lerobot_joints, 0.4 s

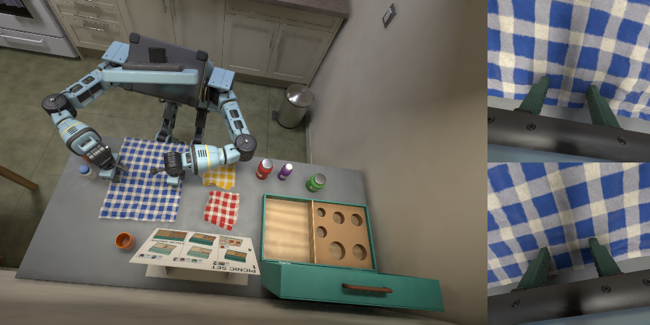R joints 130 28 -87 90 -86 91 -35, 571 -111 14, -1 7 -100, 99 13 0, 56. L joints 132 37 -89 102 -84 89 -17, 533 146 14, 0 -7 -100, -99 -14 1, 53. Torso joints 227. Base. Camera 899 404 1111, -44 3 -90, -20 97 13
{"right_j1.pos": 129.9, "right_j2.pos": 27.8, "right_j3.pos": -86.6, "right_j4.pos": 89.7, "right_j5.pos": -85.7, "right_j6.pos": 91.4, "right_j7.pos": -35.1, "right_grip.pos": 51, "left_j1.pos": 132.3, "left_j2.pos": 36.8, "left_j3.pos": -89.4, "left_j4.pos": 102.3, "left_j5.pos": -84.2, "left_j6.pos": 88.8, "left_j7.pos": -16.6, "left_grip.pos": 49, "t1.pos": 227.3, "forward.pos": 0.0, "left.pos": 0.0, "turn_left.pos": 0.0}

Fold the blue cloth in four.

{"right_j1.pos": 129.6, "right_j2.pos": 27.8, "right_j3.pos": -86.7, "right_j4.pos": 89.6, "right_j5.pos": -86.1, "right_j6.pos": 91.1, "right_j7.pos": -35.3, "right_grip.pos": 51, "left_j1.pos": 131.9, "left_j2.pos": 36.7, "left_j3.pos": -89.6, "left_j4.pos": 102.0, "left_j5.pos": -84.5, "left_j6.pos": 88.5, "left_j7.pos": -16.8, "left_grip.pos": 49, "t1.pos": 227.2, "forward.pos": -0.2, "left.pos": -0.2, "turn_left.pos": 0.0}
